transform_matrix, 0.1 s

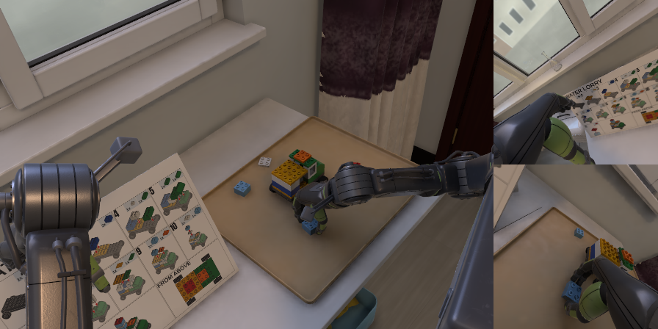R 411 -217 24, 0 1 -100, 93 -37 -1, 35, tips 15 21 124, 24 72 125, 6 71 126, -10 40 67, -21 39 60. L 533 249 365, 0 0 -100, -100 0 0, 96, tips 15 12 123, 21 -106 124, 4 -106 125, -13 -107 122, -28 -104 102. Base. Camera 116 385 835, 45 -59 -67, -84 -53 -9
right matrix: 0.369 0.929 -0.004 0.411 0.929 -0.369 0.008 -0.217 0.006 -0.007 -1.000 0.024; gripper: 0.035; thumb: 0.015 0.021 0.124; index: 0.024 0.072 0.125; middle: 0.006 0.071 0.126; ring: -0.010 0.040 0.067; little: -0.021 0.039 0.060
left matrix: 0.001 -1.000 -0.002 0.533 -1.000 -0.001 -0.001 0.249 0.001 0.002 -1.000 0.365; gripper: 0.096; thumb: 0.015 0.012 0.123; index: 0.021 -0.106 0.124; middle: 0.004 -0.106 0.125; ring: -0.013 -0.107 0.122; little: -0.028 -0.104 0.102
base: 0.000 0.000 0.000

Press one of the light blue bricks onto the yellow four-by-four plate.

right matrix: 0.369 0.929 -0.003 0.411 0.929 -0.369 0.009 -0.217 0.007 -0.006 -1.000 0.024; gripper: 0.027; thumb: 0.015 0.025 0.124; index: 0.024 0.067 0.125; middle: 0.006 0.065 0.126
left matrix: 0.001 -1.000 -0.003 0.533 -1.000 -0.001 -0.001 0.250 0.001 0.003 -1.000 0.365
